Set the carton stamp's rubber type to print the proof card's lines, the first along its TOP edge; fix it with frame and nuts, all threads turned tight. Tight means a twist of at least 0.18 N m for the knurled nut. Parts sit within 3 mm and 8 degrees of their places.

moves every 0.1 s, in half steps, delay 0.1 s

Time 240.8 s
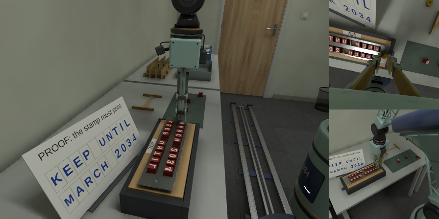C526 R515577401500600500513500599023e577392389

R500500500500500500504
hold
hold
hold
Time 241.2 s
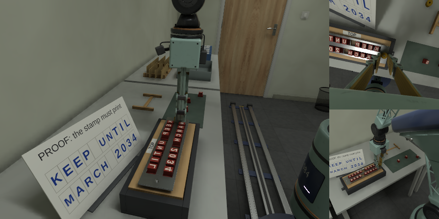C526 R515577401500600500513500599028e577392389

hold
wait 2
R500486500
R497472503500506500500
R479474520500534500500
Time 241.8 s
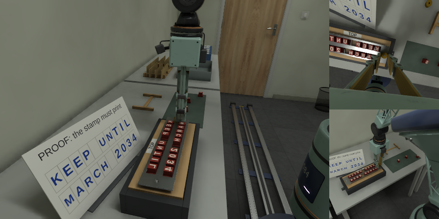C526 R515575401500600500514500599028e578392388

R457488539498564499503
R444502549499580497503
R444510551500586500500
R442514550502588501500
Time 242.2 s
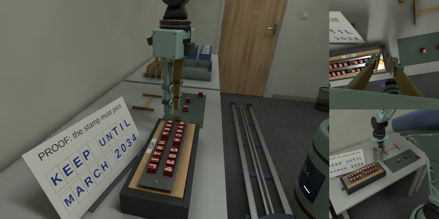C526 R506572409501600500558500581031e576393392

R444514551502586501500
R444514549504586501500
R444514551504586501500
R444512551503586503500
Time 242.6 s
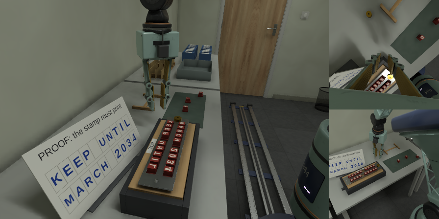C526 R494575420502600499596499528031e567400398

R444514551503586503500
R444514549503584503503
R444514551503586503500
R444514551503586503500
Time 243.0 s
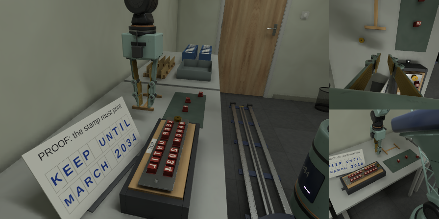C526 R482578431501600499593498464032e558407405

R444514549501586503500
R444514549502586501500
R444514549504584501500
R444514549503584503500
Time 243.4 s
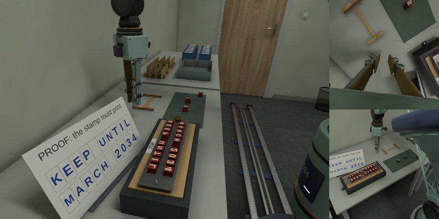C526 R469581442502600499551498414034e550415412

R454522542503572503500
R466536532503550503500
R481542516503528503500
R493534506
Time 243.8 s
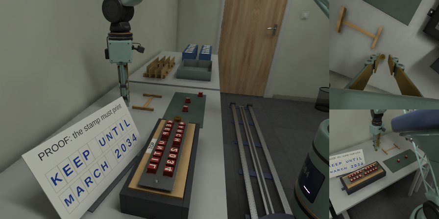C526 R460587450502600499506499400034e542423418

R498520499
R498512499
hold
hold
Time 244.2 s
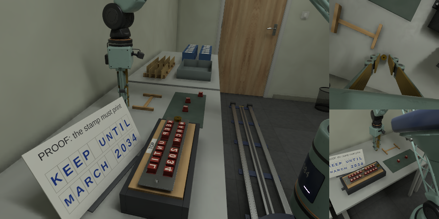C526 R460591450500600500505500400034e540426419

hold
R504512500
R508524501
R506528500
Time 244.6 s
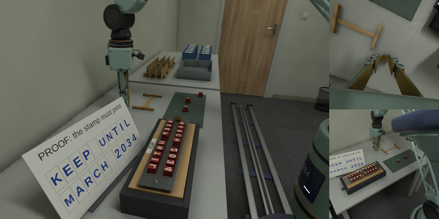C526 R460593450500600500505500400034e540426419

R503522499
R500512500
hold
hold
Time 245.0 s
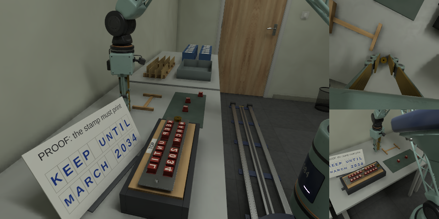C526 R461597450500600500505500400034e538428419

R500500500500502500487
hold
R500500500500500500500
hold
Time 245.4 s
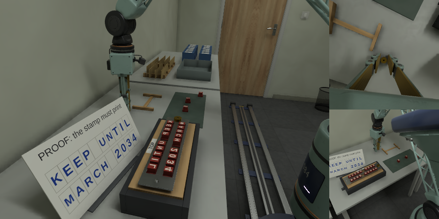C526 R461597450500600500504500400024e538428420

hold
hold
R500500500500500500496
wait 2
R500484500
R500464500
R500428500
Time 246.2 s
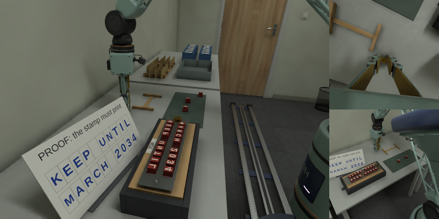C526 R461596450500600500504500400023e539428419

R498400499
R501376496499496497500
R504372491499486497500
R508378473499462497500
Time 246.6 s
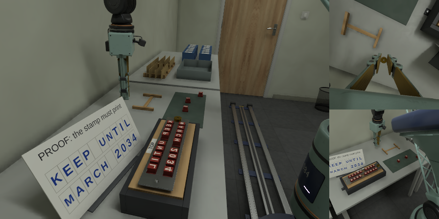C526 R461575450499600500505500400023e548418416

R514392454499436497500
R518426443501420498500
R521458440499414497500
R520482437499412497500
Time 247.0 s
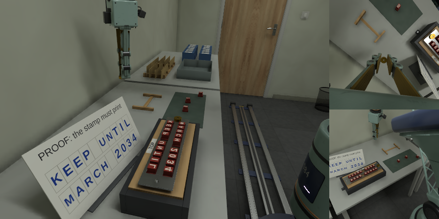C526 R464553441499600501546501411023e559406407

R520492437497410497500
R521500435499410497500
R520504437499410497500
R521502435498410499500
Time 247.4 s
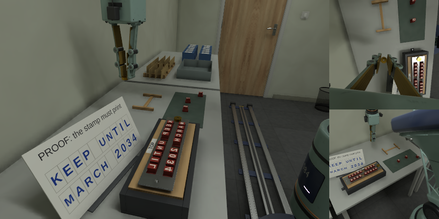C526 R468550428500600501592501460023e564402400

R520504437498412499500
R522502438498412499500
R520502437499410497500
R520502437497410497500
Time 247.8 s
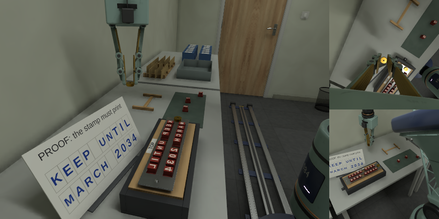C526 R473551414499600501596501527023e568398393

R520502437497412497500
R522504438498412499500
R520504437498410499500
R520504437498410499500
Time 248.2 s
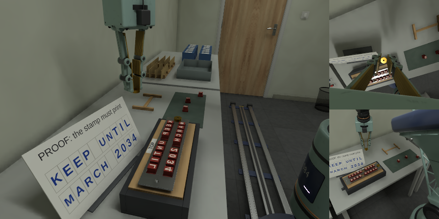C526 R477552400500600501557499582023e571396386

R520502437496410499500
R522502438498412499500
R520502437498412499500
R521504435499410497500
